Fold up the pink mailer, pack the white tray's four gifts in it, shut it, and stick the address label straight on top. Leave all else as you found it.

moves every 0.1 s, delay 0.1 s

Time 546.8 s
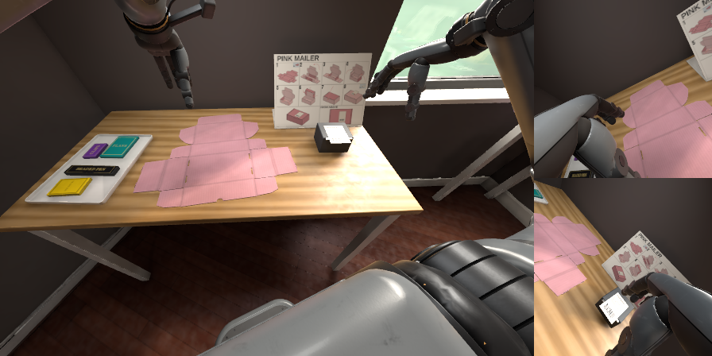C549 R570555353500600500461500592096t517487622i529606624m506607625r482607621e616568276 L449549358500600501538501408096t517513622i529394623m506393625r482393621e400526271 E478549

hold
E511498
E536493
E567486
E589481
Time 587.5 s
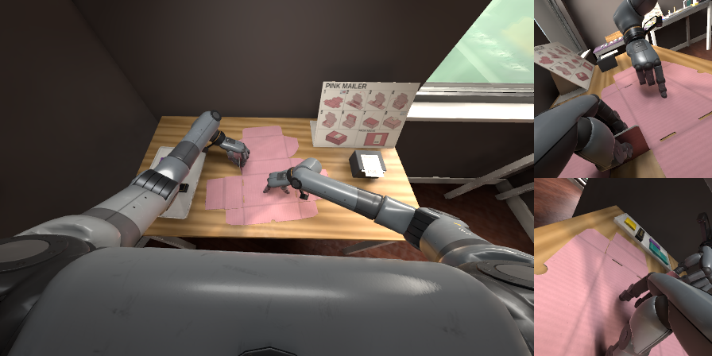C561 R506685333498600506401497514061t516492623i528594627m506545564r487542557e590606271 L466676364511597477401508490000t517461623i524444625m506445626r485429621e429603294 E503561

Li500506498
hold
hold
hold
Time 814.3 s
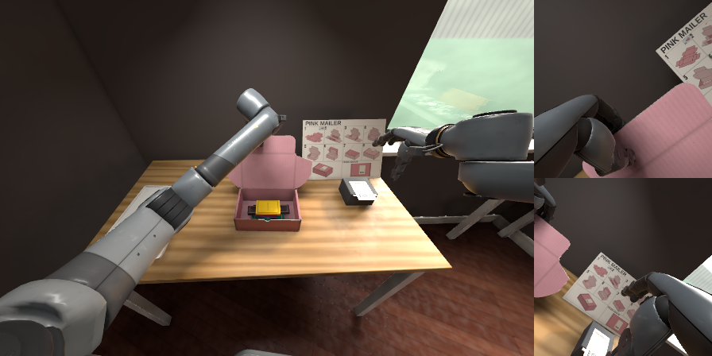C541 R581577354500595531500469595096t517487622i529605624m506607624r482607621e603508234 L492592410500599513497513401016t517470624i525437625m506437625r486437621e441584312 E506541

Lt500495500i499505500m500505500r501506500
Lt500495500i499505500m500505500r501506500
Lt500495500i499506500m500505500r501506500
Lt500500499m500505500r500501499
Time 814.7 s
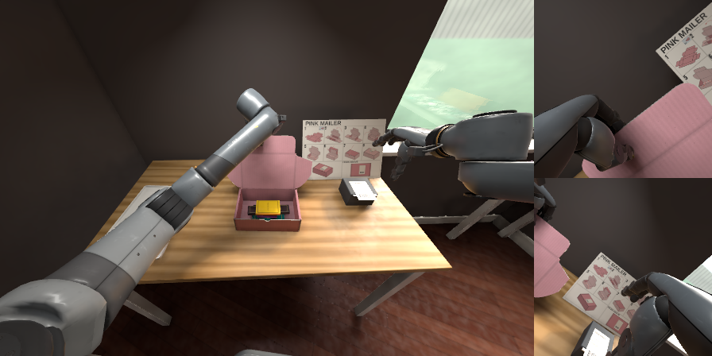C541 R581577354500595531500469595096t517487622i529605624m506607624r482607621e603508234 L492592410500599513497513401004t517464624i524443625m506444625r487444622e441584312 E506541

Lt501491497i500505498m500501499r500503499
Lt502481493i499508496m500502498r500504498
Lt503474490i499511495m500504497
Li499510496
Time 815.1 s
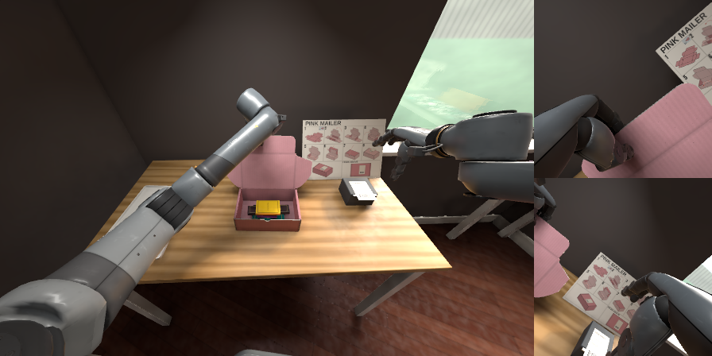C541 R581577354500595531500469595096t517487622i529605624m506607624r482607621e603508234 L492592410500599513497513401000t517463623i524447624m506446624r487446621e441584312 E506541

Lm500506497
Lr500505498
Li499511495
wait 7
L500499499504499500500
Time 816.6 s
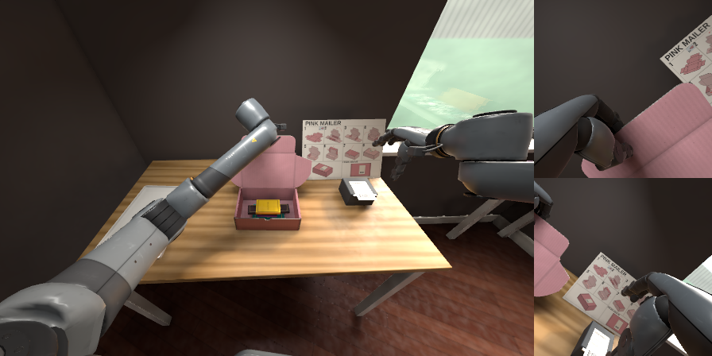C541 R581577354500595531500469595096t517487622i529605624m506607624r482607621e603508234 L492591408501595530498530405000t517462623i524446624m506446624r487445621e436590310 E506541

L500502490519500500500
L500503488519500499500e481521482
L499505485519500499500e481520481
L499506483519500500500
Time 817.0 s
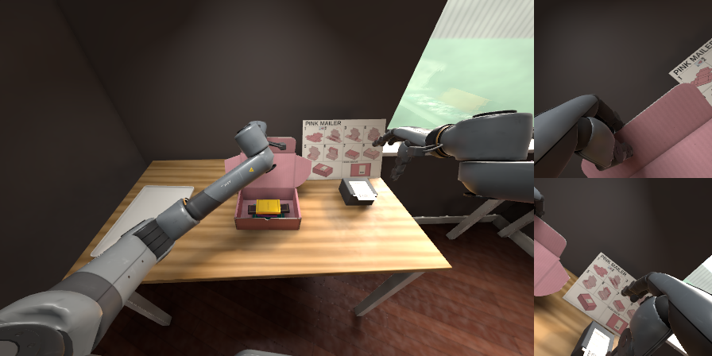C541 R581577354500595531500469595096t517487622i529605624m506607624r482607621e603508234 L492591404501584554498554416000t517462623i524446624m506446624r487445621e429599303 E506541

L499507482519499500500
L499510481518499499500
L499513481516500499500
L499517482514500500500
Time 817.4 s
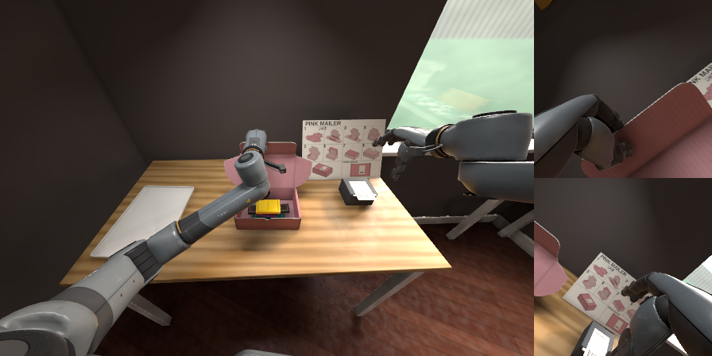C541 R581577354500595531500469595096t517487622i529605624m506607624r482607621e603508234 L492592396502566575499575434000t517461623i524446624m506446624r487445622e423608294 E506541

L499519482513500500500
L499521483513500499500
L499522484514500499500e490509483
L498524487514499499500e491505487
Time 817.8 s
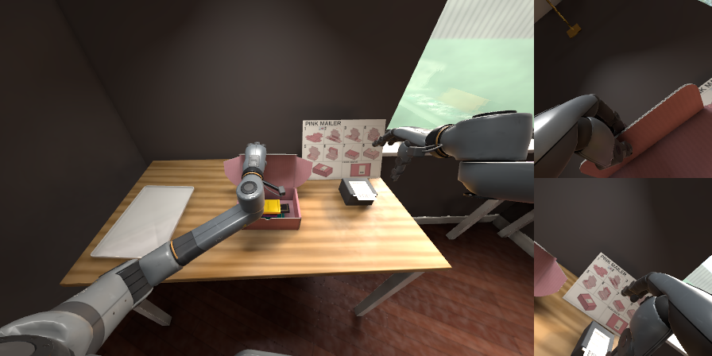C541 R581577354500595531500469595096t517487622i529605624m506607624r482607621e603508234 L492596389502549587499587451000t517460623i524446624m506446624r487446621e419614285 E506541

L498526490515500499500e494504491
L499528492516500500500e497502495
L499530493517500500500
L499528495513500500500
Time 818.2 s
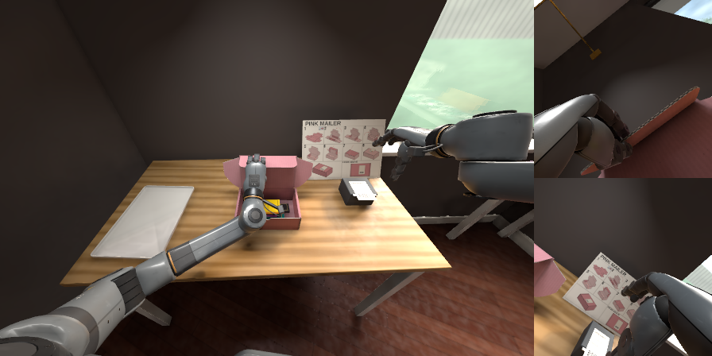C541 R581577354500595531500469595096t517487622i529605624m506607624r482607621e603508235 L492603384502525597499597475000t517460623i524445624m506444624r487446621e416615282 E506541

L499522499
hold
hold
hold
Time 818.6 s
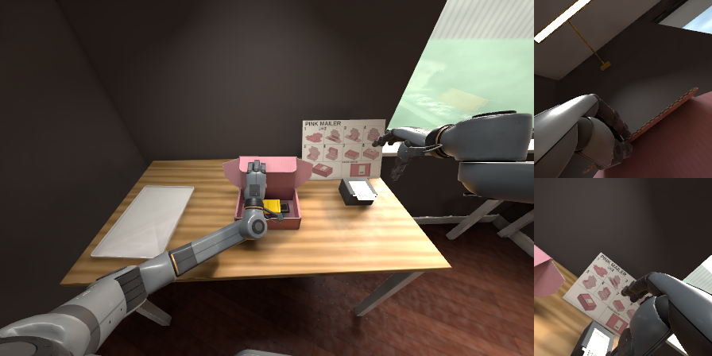C541 R581577354500595531500469595096t517487622i529605624m506607624r482607621e603508235 L492607383502514599499599486002t517459622i524442625m506440626r487443622e417615283 E506541

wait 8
L500501502500500500500
hold
hold
hold
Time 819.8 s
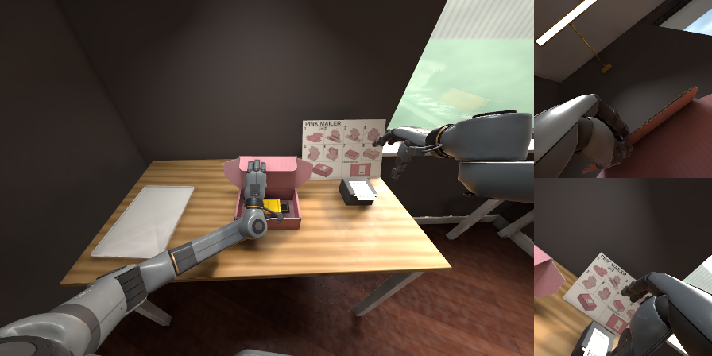C541 R581577354500595531500469595096t517487622i529605624m506607624r482607621e603508234 L492606383502512599499599488000t517459622i524443625m506442625r487444622e417615283 E506541

hold
L500500500500500500500
hold
Lm500508496
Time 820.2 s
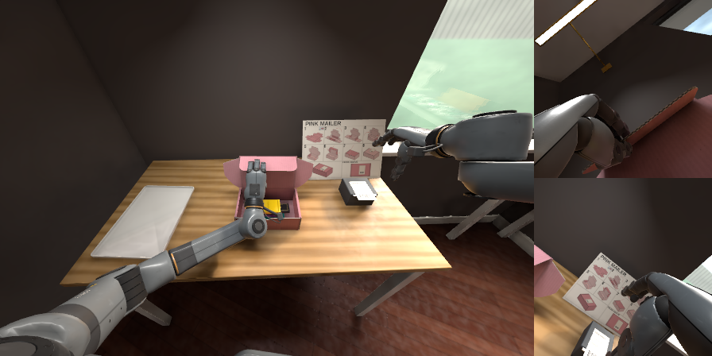C541 R581577354500595531500469595096t517487622i529605624m506607624r482607621e603508234 L492605383502512599499599488000t517459622i524443625m506443625r487444622e417614283 E506541

hold
L500500500500500500500
hold
hold
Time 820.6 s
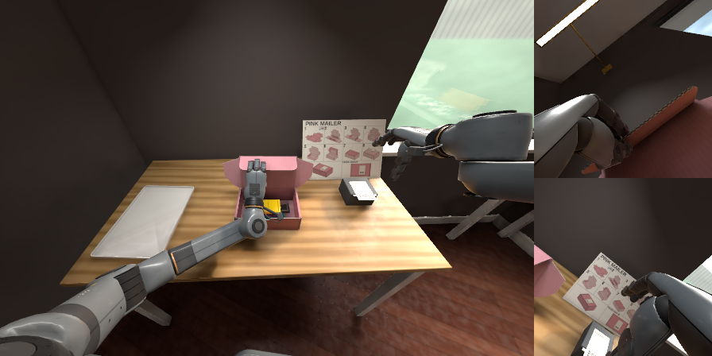C541 R581577354500595531500469595096t517487622i529605624m506607624r482607621e603508234 L492604382502511599498599489000t517459622i524443625m506443625r487444622e416614283 E506541

hold
R502499501501501501500t500503501i500499500m500499500 Lt503481492m500507497r500505498
R509491503508504505500t500513502i499494501m500493500r501494500 Lt501491497i499507498m500503499r500503499
R515483504515507509500t500518501i499489500m500488500r501489500 Lt500501500i500499500m500499500r500499500
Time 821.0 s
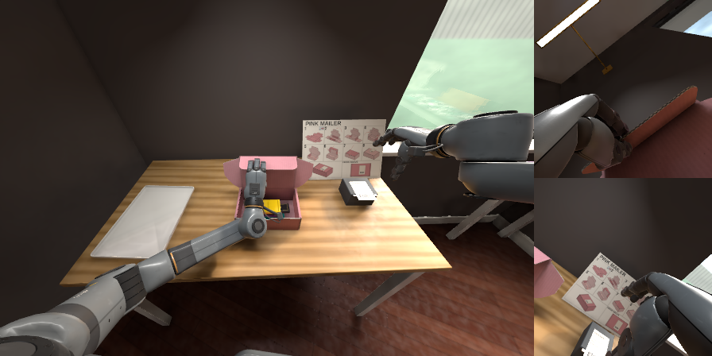C541 R582576354500595533501467595096t517489622i529602625m506606624r482606621e604509234 L492604382502511599498599489000t517459622i524443625m506443625r487444622e417614283 E506541

R512488503512505508500i499491499m500488500r501489499
Rt499511500m500488500r501490499 Lt500502500i500499500m500499500r500499500
Rt499507500i499493499m500488500r501489500 Lt500502500i500499500m500498500r500498500
Rt500507500i499489500m500488500r501487500 Lt500503500i500498499m500497499r500497499
